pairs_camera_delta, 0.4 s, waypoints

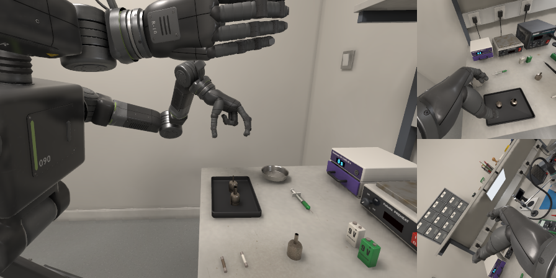R 51 -178 304, 81 -27 52, 57 21 -79, 96, tips 15 -12 123, 21 106 124, 4 106 125, -13 107 122, -28 104 102. L 65 -19 624, 9 99 -14, -99 6 -15, 80, tips 15 1 124, 24 -94 125, 7 -94 125, -10 -40 66, -21 -40 59. Camera 351, -1 -95 -30

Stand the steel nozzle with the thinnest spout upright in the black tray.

done
